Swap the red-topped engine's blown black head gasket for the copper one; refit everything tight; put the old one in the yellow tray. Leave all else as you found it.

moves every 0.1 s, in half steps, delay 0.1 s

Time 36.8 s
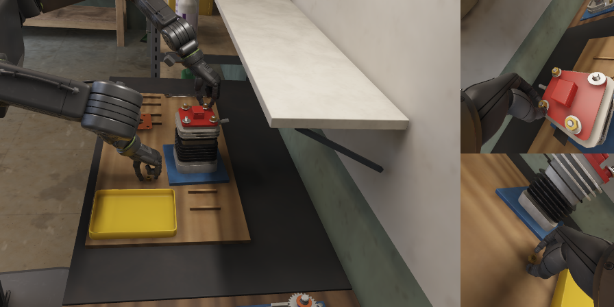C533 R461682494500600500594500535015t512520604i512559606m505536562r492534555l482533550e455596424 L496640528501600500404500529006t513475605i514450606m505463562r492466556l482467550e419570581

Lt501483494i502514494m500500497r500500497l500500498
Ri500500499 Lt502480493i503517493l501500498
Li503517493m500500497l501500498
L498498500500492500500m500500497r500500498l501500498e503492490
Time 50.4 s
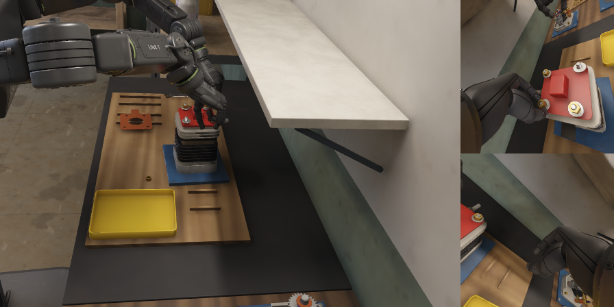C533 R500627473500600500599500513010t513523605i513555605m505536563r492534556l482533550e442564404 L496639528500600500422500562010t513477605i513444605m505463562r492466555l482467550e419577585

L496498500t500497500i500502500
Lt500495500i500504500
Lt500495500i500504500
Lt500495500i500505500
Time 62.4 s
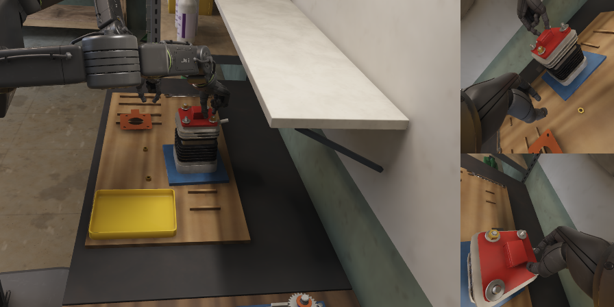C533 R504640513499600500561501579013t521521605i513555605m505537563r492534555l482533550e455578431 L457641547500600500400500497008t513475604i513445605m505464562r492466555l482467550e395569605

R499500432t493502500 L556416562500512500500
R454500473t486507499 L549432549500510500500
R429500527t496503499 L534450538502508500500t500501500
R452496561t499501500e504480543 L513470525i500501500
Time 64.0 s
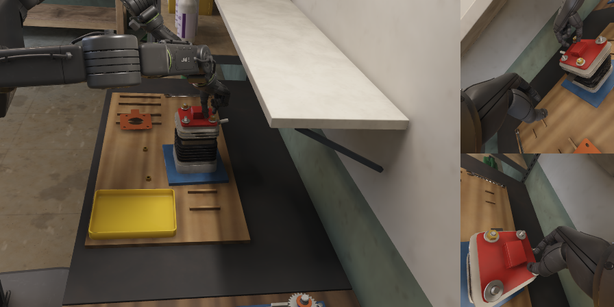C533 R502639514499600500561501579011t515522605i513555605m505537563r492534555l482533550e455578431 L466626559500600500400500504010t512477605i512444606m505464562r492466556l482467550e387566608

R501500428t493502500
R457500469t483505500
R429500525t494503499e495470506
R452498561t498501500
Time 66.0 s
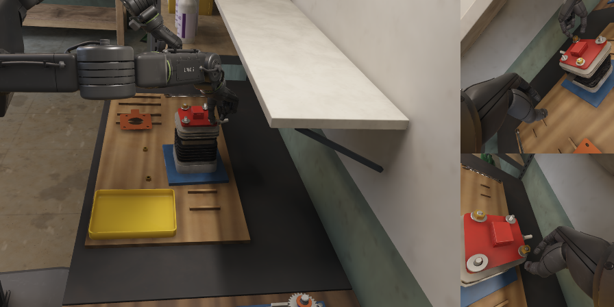C533 R505640503499600500562500579011t512523604i512556605m505537563r492534555l482533550e453578422 L467626557500600500400500504010t512477605i512444606m505464562r492466556l482467550e388565607

hold
Rt501500500
Rt501500500
hold
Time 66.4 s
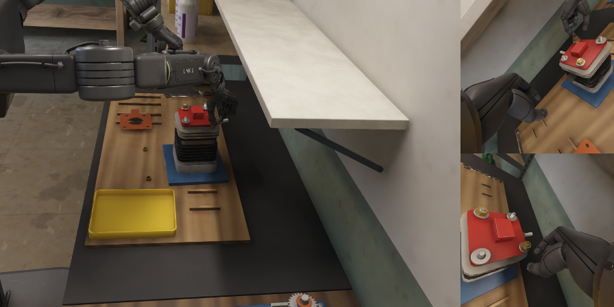C533 R504639504500600500561500579010t512523604i512556605m505537563r492534555l482533550e453577422 L467626558500600500400500504010t512477605i512444606m505464562r492466556l482467550e387566608

hold
R498500498
L498498498
hold
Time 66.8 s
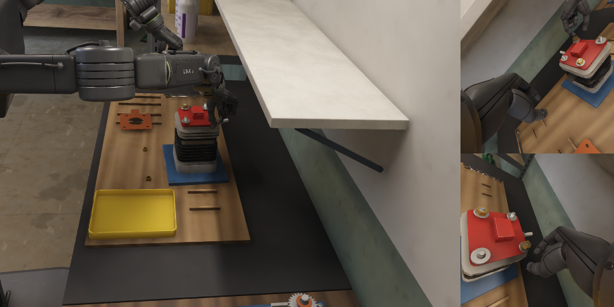C533 R505640503499600500561500579010t512523604i512556605m505537563r492534555l482533550e453577422 L467626558500600500400500504010t512477605i512444606m505464562r492466556l482467550e387565608

R498498498
hold
hold
R463498526
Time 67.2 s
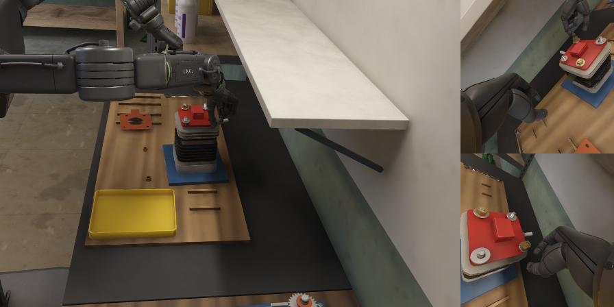C533 R504639503499600500561500579010t512523604i512556605m505537563r492534555l482533550e453577422 L467626558500600500400500504010t512477605i512444606m505464562r492466556l482467550e388565608

R436498552
R455498568
R496498564i501495499
R546496519
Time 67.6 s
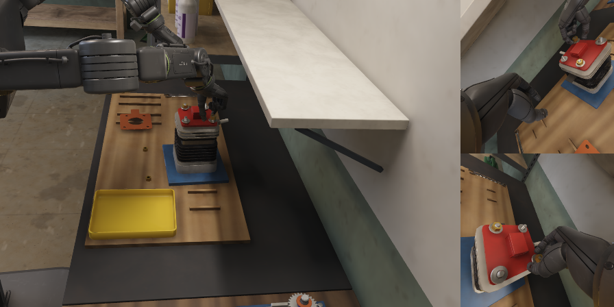C533 R500639514500600500561500579010t512523604i513556605m505537563r492534555l482533550e454576429 L467626558500600500400500504010t512477605i512444606m505464562r492466556l482467550e388565607

R569498469
R543502434e497516466 L500500496
R501502430t493502500e489494447
R457500469t485505499e490478465
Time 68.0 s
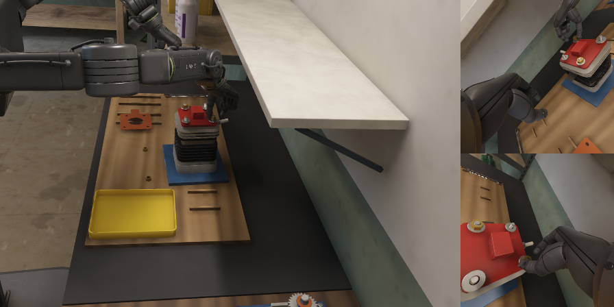C533 R505639507500600500561500579013t517521605i513556605m505537563r492534555l482533550e454578425 L466626558500600500400500504010t512477605i512444606m505464562r492466556l482467550e388565607

R429500525t495503499e496474504
R452496561t498501500e504484541
R496496564
R546496519
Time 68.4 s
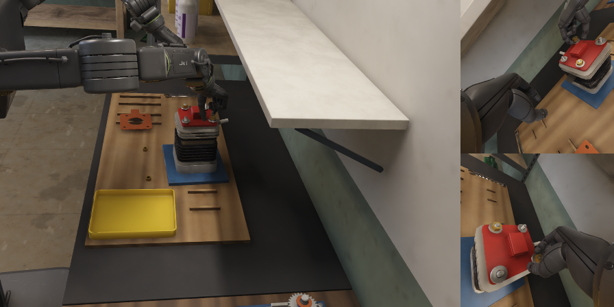C533 R499639513500600500561500579011t512523604i513557605m505537563r492534555l482533550e454575429 L467626558500600500400500504010t512477605i512444606m505464562r492466556l482467550e388565608

R571500469
R550502447
R515502449t493501500
R486500478t490507499
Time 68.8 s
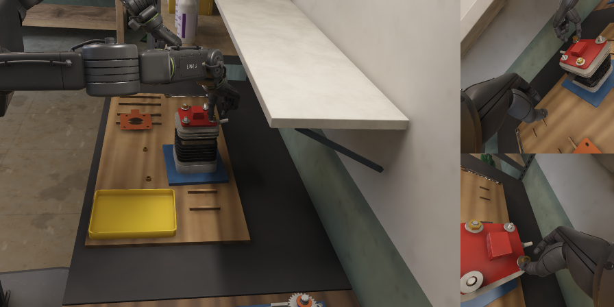C533 R507639507499600500561500579012t515522605i513556605m505537563r492534555l482533550e454579427 L467626557500600500400500504010t512477605i512444606m505464562r492466556l482467550e388565607

R469500507t496503499
R470496517t498501499
R479496512t499500500
Re500496504
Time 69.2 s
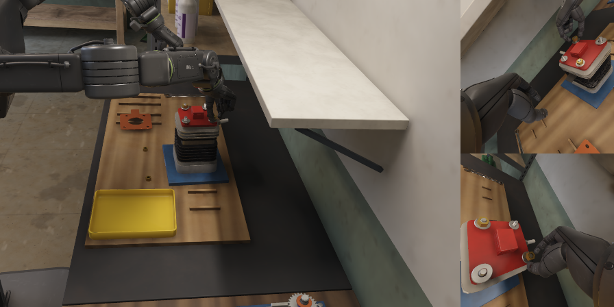C533 R502639510500600500561500579010t512523604i513556605m505537563r492534555l482533550e454578426 L467626558500600500400500504010t512477605i512444606m505464562r492466556l482467550e388565608

R496500500
R498500498
hold
hold
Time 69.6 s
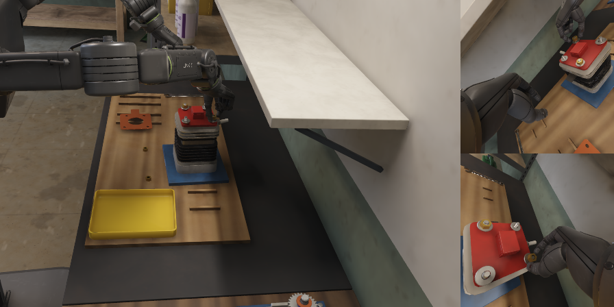C533 R503639510499600500561500579010t512523605i513556605m505537563r492534555l482533550e454577427 L467626558500600500400500504010t512477605i512444606m505464562r492466556l482467550e388565608

hold
hold
hold
R496498500
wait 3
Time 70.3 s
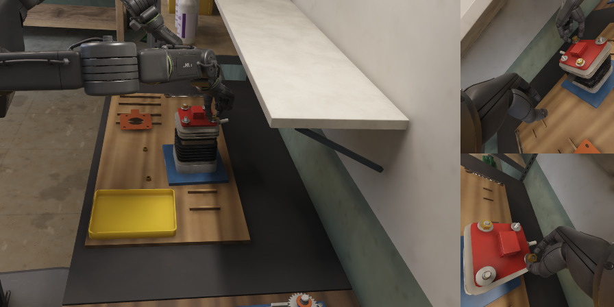C533 R502639510500600500561500579010t512523605i513556605m505537563r492534555l482533550e454577427 L467626558500600500400500504010t512477605i512444606m505464562r492466556l482467550e388565608

R496498498500510500500
R496498498500520500500
R496498500500532498500
R496498500500538498500
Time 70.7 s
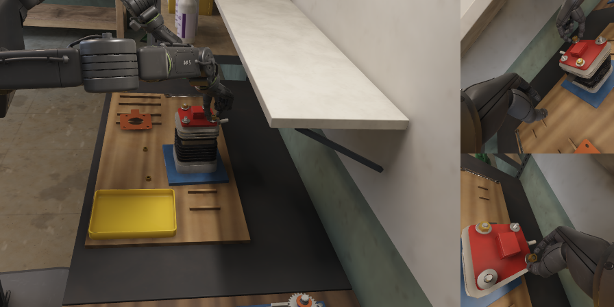C533 R502639510500600500572500570010t512523605i513556605m505537563r492534555l482533550e454575428 L467626558500600500400500504010t512477605i512444606m505464562r492466556l482467550e388565608

R496498500500536498500e498478522
R498498500500528500500
R498498500500516500500
hold
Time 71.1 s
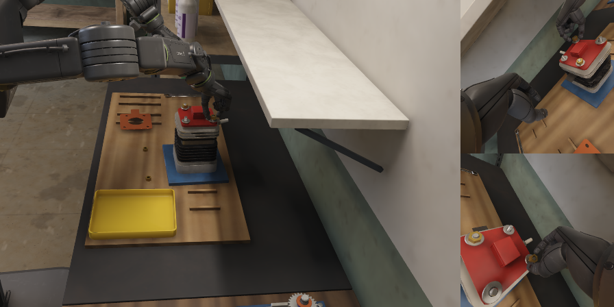C533 R502639510500600500582500558010t512523605i513556605m505537563r492534555l482533550e453572430 L467626558500600500400500504010t512477605i512444606m505464562r492466556l482467550e388566607

hold
Rt500503500i500498500
Rt500505500i500496500
Rt500505500i500496500
Rt500505500i500496500
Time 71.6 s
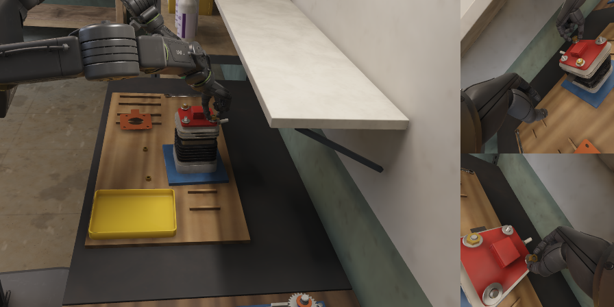C533 R502639510500600500582500558006t512526605i513553605m505537563r492534555l482533550e453572431 L467626558500600500400500504010t512477605i512444606m505464562r492466556l482467550e388566607

Rt500499500i500496500
Rt500499499i500496500
Rt500504499i500498499
Rt501511497i501495498m500500499r500500499l500500499
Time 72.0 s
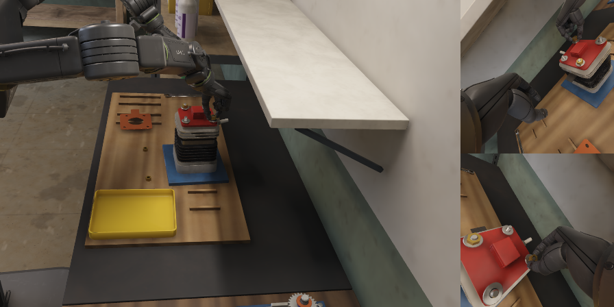C533 R502639510500600500582500558005t512525605i513550606m505537563r492534555l482533550e453572431 L467626558500600500400500504010t512477605i512444606m505464562r492466556l482467550e388566608

Rt502515496i502491497m500500497r500500497l500500498
Rt502515496i502490497l501500498
R498496498t501513496m500500497l501501498
R498490498i501489496m500500497r500500498l501501498
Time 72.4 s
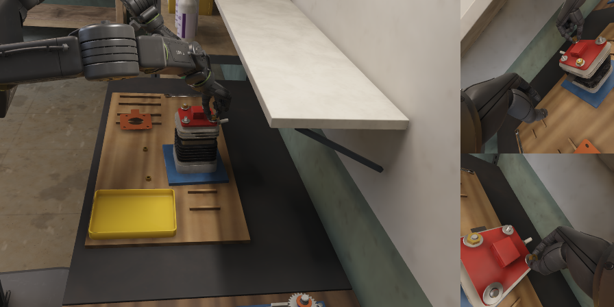C533 R502639510500600500582500558002t513528604i514550605m505537560r492534553l483533548e453572430 L467626558500600500400500504010t512477605i512444606m505464562r492466556l482467550e388566608

R498484500r500500498l500500498
R498480500m500500497r500500498l500500498
R498478498
Rt502512496m500500498r500500498l500500498
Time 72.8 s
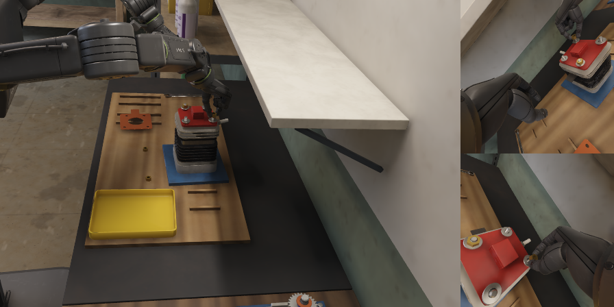C533 R502636510500600500582500558002t512529604i513550605m505537556r492534550l482533545e453570430 L467626558500600500400500504010t512477605i512444606m505464562r492466556l482467550e388566608

Rm500500498r500500498l500501498
hold
Rm500500498r500501499
hold
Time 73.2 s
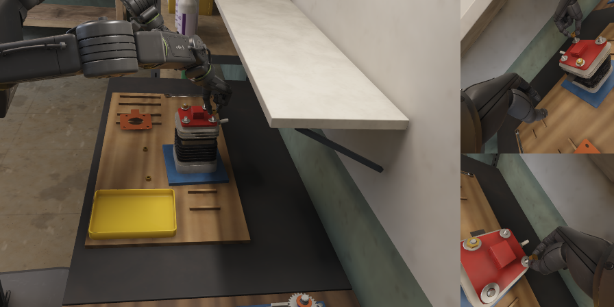C533 R502635510500600500582500558002t513529604i513550605m505537554r492534548l482534543e453570430 L467626558500600500400500504010t512477605i512444606m505464562r492466556l482467550e388566608

R494498497500502500500
R475494485500506500500m500501499r500501499l500501499
R453490469500510500500
R427486450500514500500e479468450
R408484436500518500500e472464439
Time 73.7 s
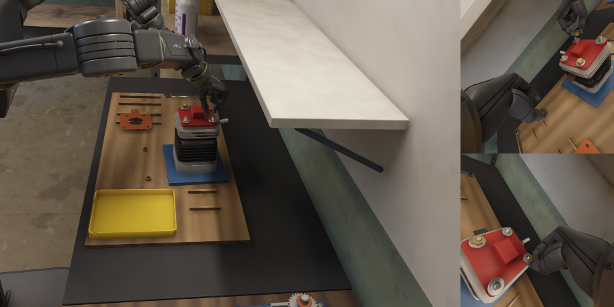C533 R497634507500600500584500554003t513529604i513550605m505538553r492535547l482535543e451567424 L467626558500600500400500504010t512477605i512444606m505464562r492466556l482467550e387566608

R396482431500520500500e469468432
R393486429500522502500e468476434
R394500431500524502500e472486443
R402518436498522502500 L500500496
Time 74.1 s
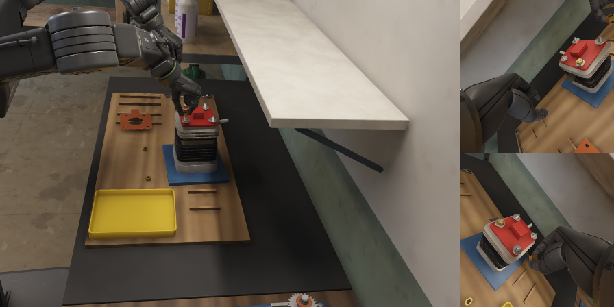C533 R479632495501600501590499543003t513529604i513550605m505538553r492535547l482535542e445562412 L467626558500600500400500504010t512477605i512444606m505464562r492466556l482467550e388566608

R422554452498516502500 L506502481500504500500
R445588468 L516504459500510500500e534488477
R466614482 L529510437500516500500e556486461
R479622490 L537512417500520500500
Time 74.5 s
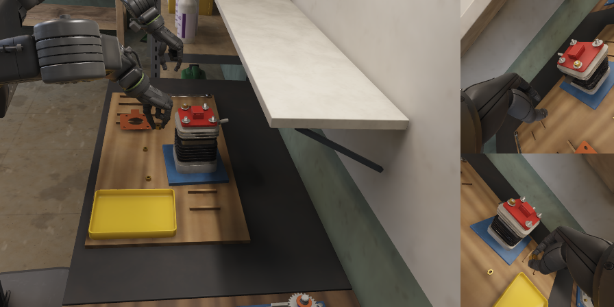C533 R466643487500600500594500534003t513529604i513550605m505538553r492535547l482535542e446569409 L469627553500600500400500508010t512477605i512444606m505464562r492466556l482467550e393564604

R484624494e531600515 L540514406500522500500
R484622494 L538512401500522500500
R482618496 L538512405500522498500
R484610496e508602505 L535510411498520498500e544508464
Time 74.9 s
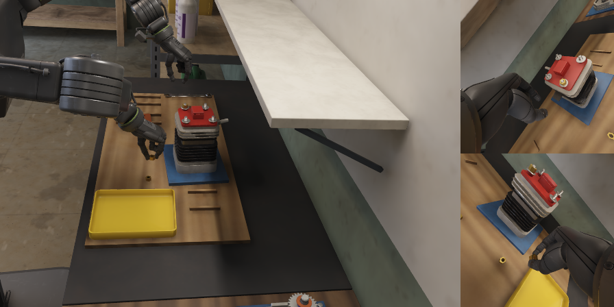C533 R463668486500600500594500534003t513529604i513550605m505538553r492535547l482535542e451586412 L478630535499600501403499523010t512477605i512444606m505464562r492466556l482467550e406563594

R488586499e500586502 L527508430498516498500e547506451
R492560499e498558498 L519506450498512500500
R496536500e500530504 L509502473
R496524500
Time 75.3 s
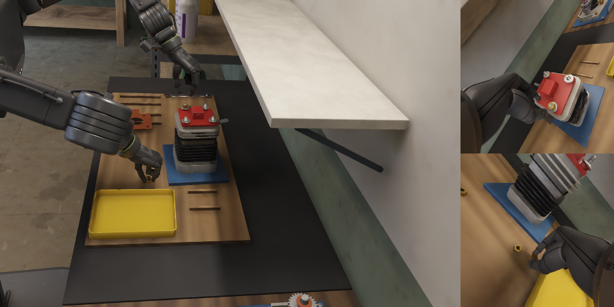C533 R462680485500600500594500534003t513529604i513550605m505538553r492535547l482535542e451598413 L482631525499600500405499531010t512477605i512444606m505464562r492466556l482467550e413564587

R496512500 L498498500500500498500
Rt501509497i501491497r499501500
Rt500503499i500497499r500501500
Rt500499500i500501500r500499500
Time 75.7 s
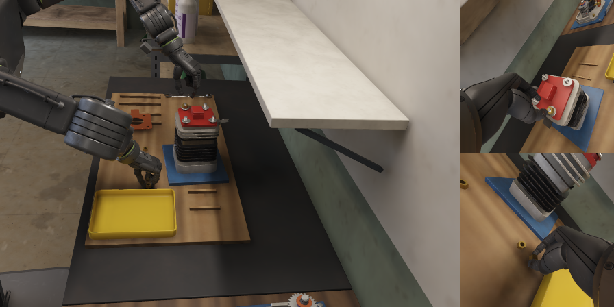C533 R462683485500600500594500535003t512528604i513550605m505538553r492536547l482535542e451600413 L482631524500600500405500531010t512477605i512444606m505464562r492466556l482467550e413564586

Rt500499500i500502500r500499500
Rt500498500i500502500
Rt500498500i499503500
Rt500494500i499506500m500500501r500500501l500499501
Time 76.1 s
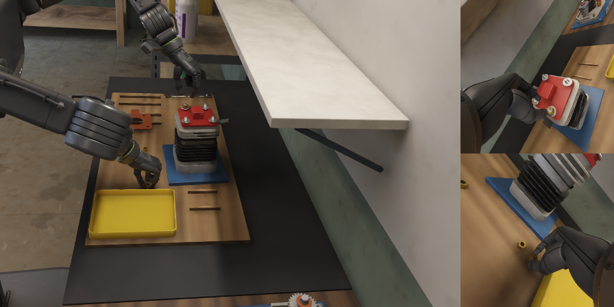C533 R462683485500600500594500535006t512527604i513552605m505538553r492535547l482535542e451600413 L482631524500600500405500531010t512477605i512444606m505464562r492466556l482467550e413564586

Rt500492500i499509500m500501503r500498502l501498502
Rt501491500i500509500m500499504r500499505l500499503
Rt501493500i500507500m500498506l500499503
Rm500499505r500500503l500499505
